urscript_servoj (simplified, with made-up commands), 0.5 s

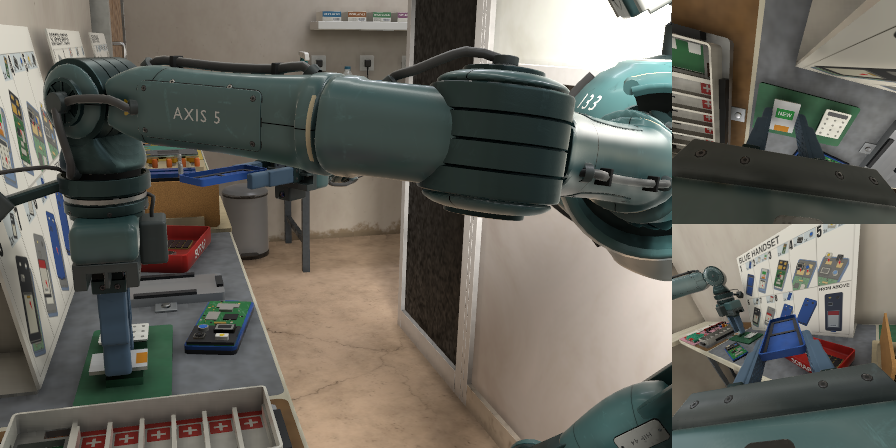R joints 84 20 -93 84 -142 -9 -133, 558 142 103, 32 95 1, 95 -32 0, 49. L joints 124 70 -122 76 100 -93 40, 456 522 33, 0 0 -100, 60 -80 -1, 33. Torso joints 253. Base. Camera 86 934 286, 37 -89 -26, -92 -39 1
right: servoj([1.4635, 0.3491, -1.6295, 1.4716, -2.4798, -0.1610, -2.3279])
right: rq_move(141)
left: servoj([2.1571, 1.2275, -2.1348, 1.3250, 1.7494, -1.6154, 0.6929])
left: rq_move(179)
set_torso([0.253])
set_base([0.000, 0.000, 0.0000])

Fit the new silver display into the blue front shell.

right: servoj([1.4645, 0.3491, -1.6297, 1.4717, -2.4795, -0.1608, -2.3273])
right: rq_move(169)
left: servoj([2.1950, 1.0476, -2.1118, 1.3723, 1.8504, -1.6526, 1.0626])
left: rq_move(205)
